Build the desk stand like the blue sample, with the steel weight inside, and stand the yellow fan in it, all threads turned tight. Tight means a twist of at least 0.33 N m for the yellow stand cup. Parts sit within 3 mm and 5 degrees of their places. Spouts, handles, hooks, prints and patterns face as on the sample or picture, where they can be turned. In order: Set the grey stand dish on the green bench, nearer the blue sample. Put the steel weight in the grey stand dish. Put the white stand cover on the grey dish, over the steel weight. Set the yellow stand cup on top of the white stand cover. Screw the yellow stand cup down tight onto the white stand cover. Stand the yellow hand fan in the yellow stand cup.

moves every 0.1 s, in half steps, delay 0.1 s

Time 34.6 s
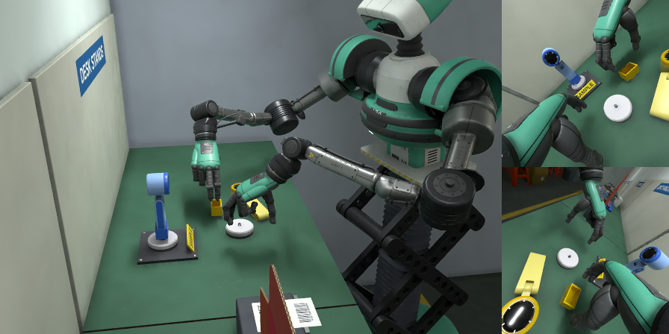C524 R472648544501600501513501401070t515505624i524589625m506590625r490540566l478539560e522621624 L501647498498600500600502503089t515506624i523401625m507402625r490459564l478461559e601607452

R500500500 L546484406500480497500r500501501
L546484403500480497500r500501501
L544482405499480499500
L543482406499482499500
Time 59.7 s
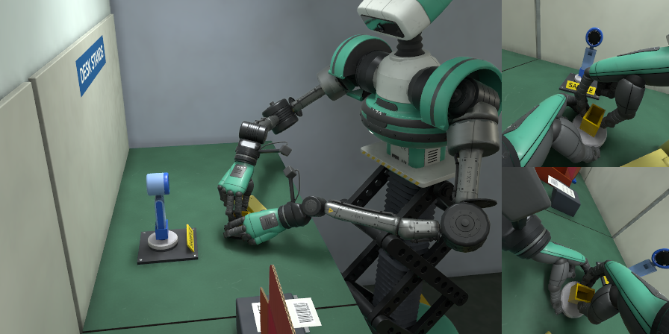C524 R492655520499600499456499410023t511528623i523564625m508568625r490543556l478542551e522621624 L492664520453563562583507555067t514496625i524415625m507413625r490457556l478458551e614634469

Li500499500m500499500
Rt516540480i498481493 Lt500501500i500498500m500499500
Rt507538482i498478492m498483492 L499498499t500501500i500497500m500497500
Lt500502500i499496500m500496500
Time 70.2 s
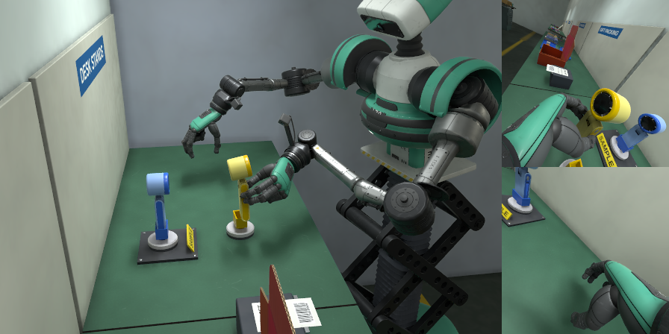C524 R460640596500600500406500465065t515507624i524587625m507587625r490540566l478539560e537603670 L495631509411544485484500599032t515475624i523429625m507428625r490458556l478458551e586627477

L491500537492496500500e483520546
L489502549486494500500e477522563
L489504555483492500500e476520570
L489506552483492500500e480518572
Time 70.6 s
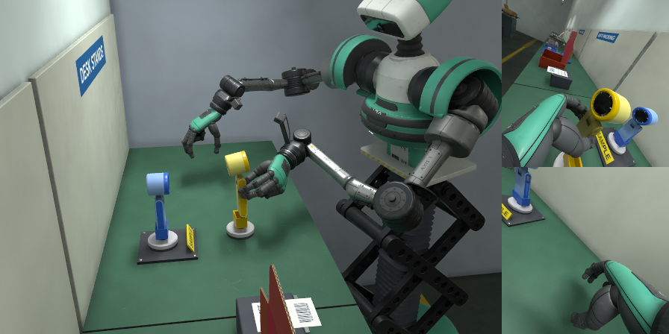C524 R460640596500600500406500465065t515507624i524587625m507587625r490540566l478539560e537603670 L493632518412542478479509597032t515475624i523429625m507428625r490458556l478458551e582631489

L493510542487492498500e490518562
L497512531490494498500e500518550
L497512517e506516533
L498510504497500500500e510512516
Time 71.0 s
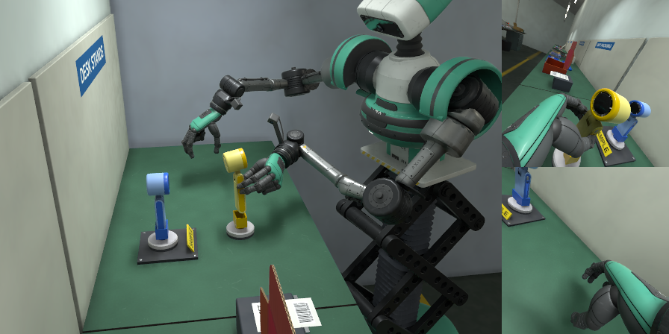C524 R460640596500600500406500465065t515507624i524587625m507587625r490540566l478539560e537603670 L492635524414541471475516595032t514475624i523429625m507428625r490458556l478458551e581634500

L501506499
hold
hold
hold
L500504500t505469488r500499499
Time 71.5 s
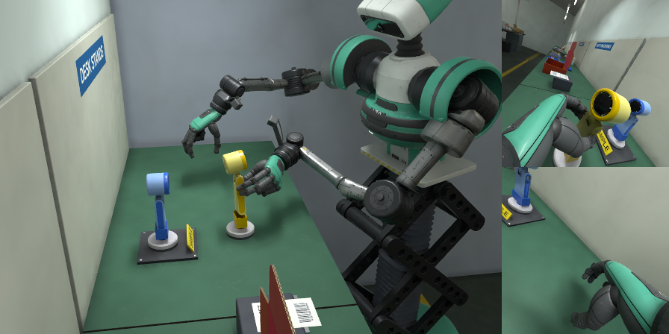C524 R460640596500600500406500465065t515507624i524587625m507587625r490540566l478539560e537603670 L492635524414541471475517595032t514475624i523429625m507428625r490458556l478458551e582635500

L501508499e511510509
L500508500e514512514
L500504503e510510516
L500502506e507508516
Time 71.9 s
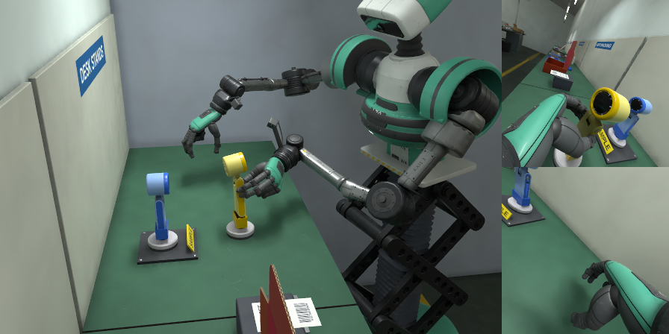C524 R460640596500600500406500465065t515507624i524587625m507587625r490540566l478539560e537603670 L492637524414541471475517595032t515475624i523428625m507428625r490457556l478458551e584637503

L500502508503500500500e508510517
L500500503508500503500e511510514
L502500496513500505500
L503500492517500506500
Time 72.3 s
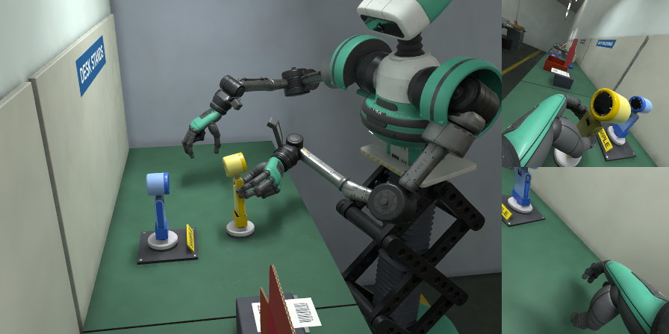C524 R460640596500600500406500465065t515507624i524587625m507587625r490540566l478539560e537603670 L492637525413541473475512596032t515475624i523428625m507428625r490457556l478458551e586639505

L503502489518500505500
L503504489515500505500
L504506490511500503500
L503510492508498503500
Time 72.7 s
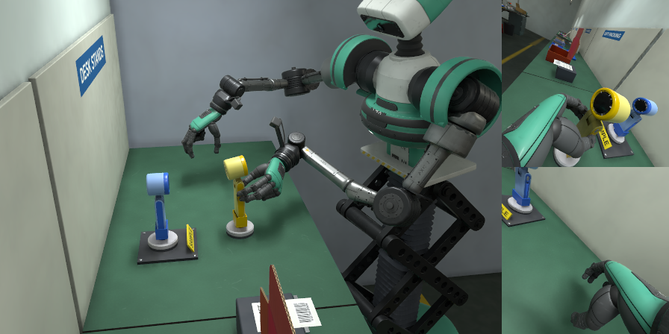C524 R460640596500600500406500465065t515507624i524587625m507587625r490540566l478539560e537603670 L492638523412542478475500597032t515475624i523428625m507428625r490457556l478458551e589641504

L500508494506498506500
L499508496503500506500
L497508494500500506500
L497508494498500504500
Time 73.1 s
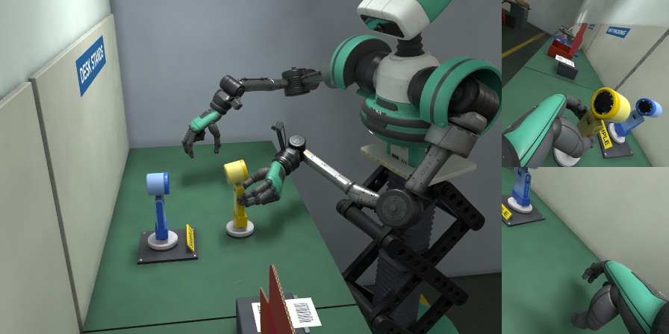C524 R460640596500600500406500465065t515507624i524587625m507587625r490540566l478539560e537603670 L492640522411539478475497597032t516475624i523428625m507428625r490457556l478458551e590641504

L499508496
L500508497t502469489i499518495m499516494
L501508499
L503508500
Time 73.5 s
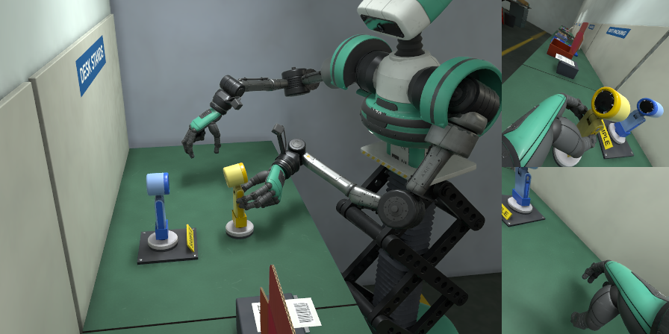C524 R460640596500600500406500465065t515507624i524587625m507587625r490540566l478539560e537603670 L492642521410538478475497597032t517475624i524428625m506429625r490457556l478458551e591642503

L500510500
L500512500t501470489i498517495m499515495
L501498499
hold
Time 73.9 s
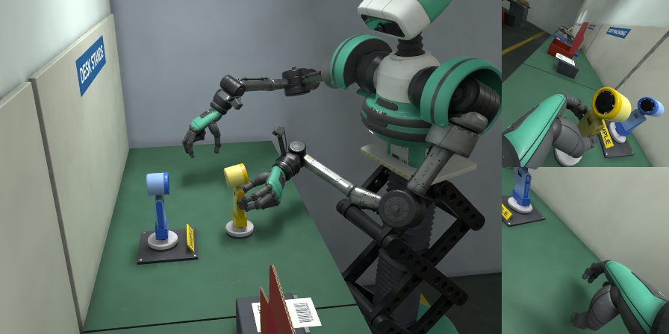C524 R461640596500600500406500465065t515507624i524587625m507587625r490540566l478539560e537603670 L492642522410538478475497597032t516476624i524429625m506429625r490457556l478458551e591642504

hold
L499500499
hold
hold
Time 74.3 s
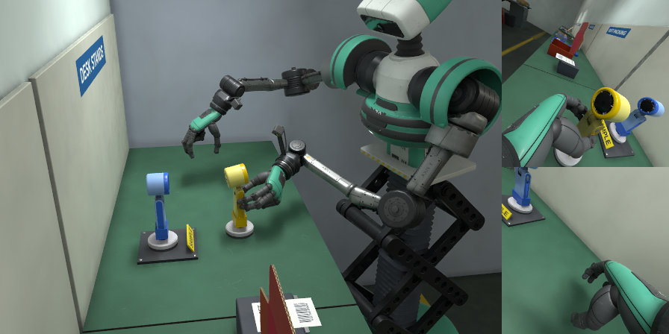C524 R461640596500600500406500465065t515507624i524587625m507587625r490540566l478539560e537603670 L492642522410538478475497597032t516476624i523429625m506429625r490457556l478458551e591642504

Lt500480494i499510497m500509497
Lt500495499i500502499m500502499
Lt500501500i500499500m500499500
Lt500501500i500499500m500499500
Lt500501500i500498500m500498500
